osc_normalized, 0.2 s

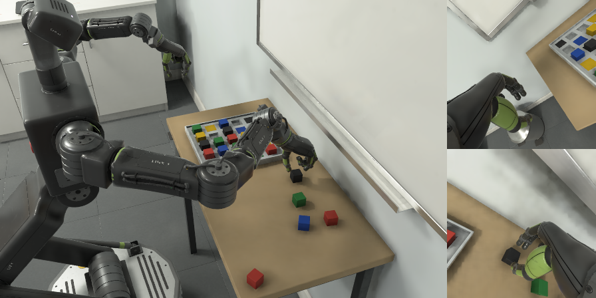R 628 -222 814, 1 0 -100, 98 -19 1, 35, tips 15 22 125, 23 72 126, 6 72 126, -10 40 66, -21 39 60. L 442 339 912, 0 0 -100, -100 9 0, 37, tips 15 -21 124, 23 -73 125, 6 -73 125, -10 -41 66, -21 -39 59. Base. Camera 45 -1077 1669, 30 74 -61, 92 -40 -3

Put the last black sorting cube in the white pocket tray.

[0.000, 0.000, 0.000, 0.000, 0.000, 0.000, 0.19, 0.001, -0.019, 0.000, 0.000, 0.018, 0.000, 0.000, 0.018, 0.000, 0.000, 0.000, 0.000, 0.000, 0.000, 0.000, 0.000, 0.000, 0.000, 0.000, 0.000, 0.000, 0.23, 0.000, 0.000, 0.000, 0.000, 0.000, 0.000, 0.000, 0.000, 0.000, 0.000, 0.000, 0.000, 0.000, 0.000, 0.000, 0.000, 0.000, 0.000]
